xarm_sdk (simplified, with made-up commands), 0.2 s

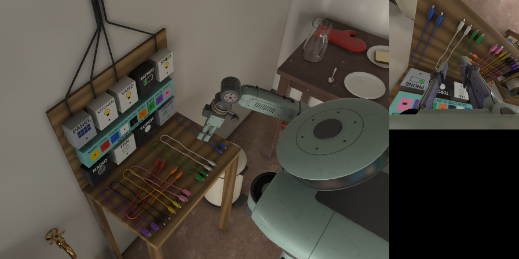R 587 -165 174, 29 17 -94, -50 87 0, 29. Base. Camera 81 568 1250, 39 -51 -77, -80 -60 0
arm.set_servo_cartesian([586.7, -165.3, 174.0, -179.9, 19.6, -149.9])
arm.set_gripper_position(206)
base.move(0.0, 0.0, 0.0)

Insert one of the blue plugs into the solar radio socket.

arm.set_servo_cartesian([584.7, -174.3, 166.0, -179.9, 18.6, -138.4])
arm.set_gripper_position(157)
base.move(-0.1, 0.0, 0.0)
